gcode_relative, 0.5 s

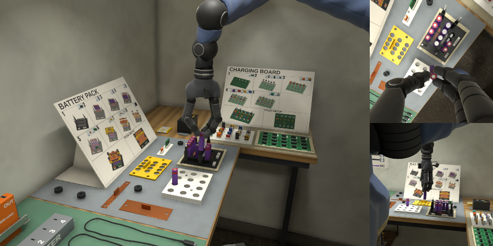R 664 -247 960, 1 1 -100, -88 -48 -1, 4, tips 0 -13 176, 15 13 178, -15 13 178. Base. Camera 459 615 1320, 27 -90 -35, -96 -30 1

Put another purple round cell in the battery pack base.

G91 G1 X-10.0 Y-101.5 Z-2.8 A-0.1 B-0.4 C0.0 S0.3
